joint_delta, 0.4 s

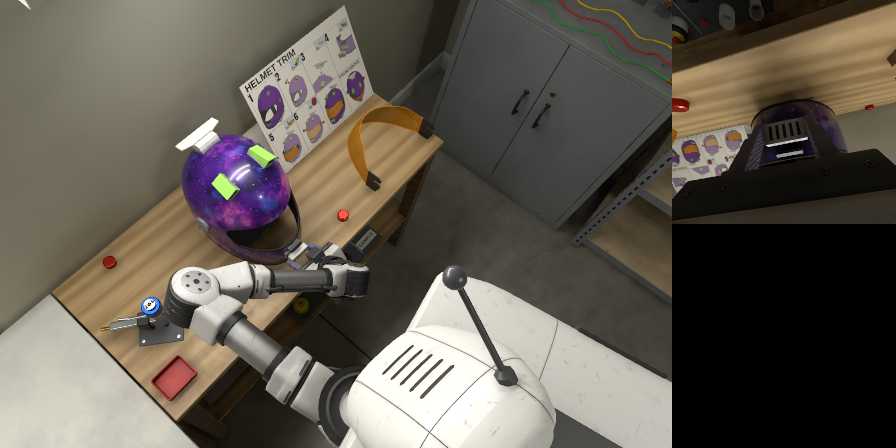R joints -2 96 119 138 -33 -98 -131, 545 -300 852, 74 -17 -65, 22 98 0, 55. Torso joints 651. Base. Camera 260 133 2083, 19 -41 -89, -86 -51 5

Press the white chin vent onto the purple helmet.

R483503461486441528522491 B500500500
